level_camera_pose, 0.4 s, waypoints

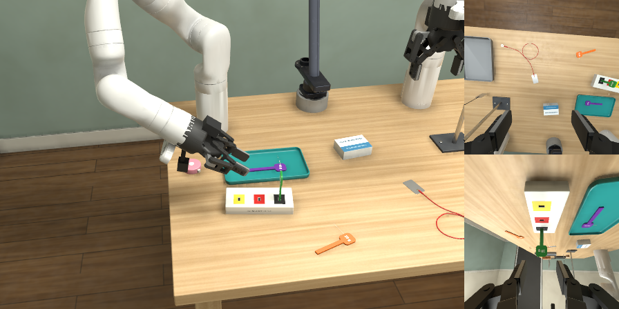R 6 659 852, 82 57 -3, 3 1 100, 46. L 414 464 896, 0 100 0, -98 0 -21, 85. Camera 799, -1 60 80, 100 1 0
R502665463582557497503501600046 L603616474500600500402500479085

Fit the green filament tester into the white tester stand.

R501664463583556498502501600047
